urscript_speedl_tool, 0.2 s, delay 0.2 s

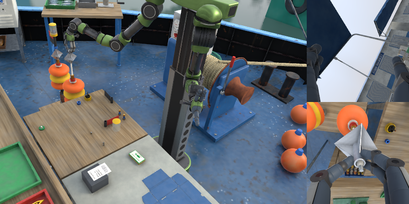R -555 1051 1858, -4 98 -20, 80 -9 -59, 9, tips 0 -14 144, 12 13 146, -12 12 147. L 286 747 914, -10 -59 -80, -7 81 -58, 126, tips 0 75 145, 12 -74 147, -12 -74 147. Base. Camera 2178, 6 63 78, 100 -10 0

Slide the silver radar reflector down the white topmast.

speedl(in_tool([0.071, -0.026, 0.153, -0.05, -0.07, 0.03]), a=5) # right
rq_move(255) # right
set_thumb([0.000, 0.000, 0.000]) # right
set_index([0.000, 0.000, 0.000]) # right
set_middle([0.000, 0.000, 0.000]) # right
speedl(in_tool([0.000, 0.000, 0.000, 0.00, 0.00, 0.00]), a=5) # left
rq_move(0) # left
set_thumb([0.000, 0.000, 0.000]) # left
set_index([0.000, 0.000, 0.000]) # left
set_middle([0.000, 0.000, 0.000]) # left
set_base([0.000, 0.000, 0.00])
